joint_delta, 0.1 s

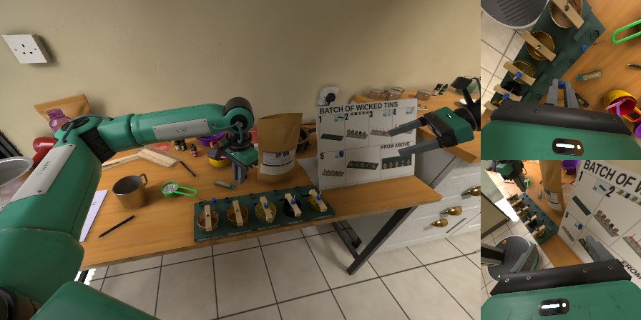R joints -60 135 53 72 165 -70 98, 697 -264 233, 3 77 -64, 100 -4 0, 100. L joints 90 41 -81 111 -87 98 -141, 534 159 115, 0 0 -100, 51 86 0, 12. Torso joints 461. Base. Head 18 38. Camera 138 26 515, 75 24 -62, 31 -95 0

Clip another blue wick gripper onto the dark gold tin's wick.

L517501517549532518552488 B500500500 E499500
